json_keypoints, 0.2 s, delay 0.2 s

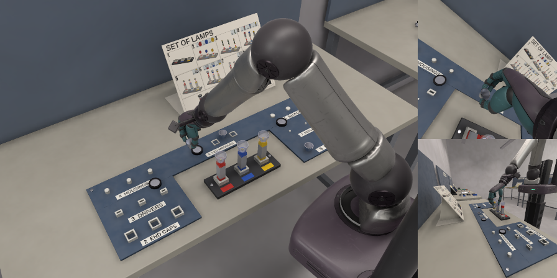R 582 87 142, 1 1 -100, 98 -18 1, 24, tips 15 27 124, 24 65 125, 6 66 125, -10 41 59, -21 40 53. Camera -89 574 962, 55 -46 -70, -67 -75 -3
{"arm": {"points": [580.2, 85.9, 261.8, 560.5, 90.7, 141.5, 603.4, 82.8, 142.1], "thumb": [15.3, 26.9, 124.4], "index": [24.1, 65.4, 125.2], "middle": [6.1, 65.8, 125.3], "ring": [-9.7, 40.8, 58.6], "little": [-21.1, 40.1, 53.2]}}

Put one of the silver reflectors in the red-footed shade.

{"arm": {"points": [489.7, 53.0, 284.7, 477.5, 56.3, 164.5, 505.7, 51.2, 164.9], "thumb": [16.0, 33.2, 123.2], "index": [23.7, 62.5, 124.6], "middle": [6.0, 61.9, 124.2], "ring": [-9.8, 41.0, 58.2], "little": [-20.7, 40.1, 53.2]}}
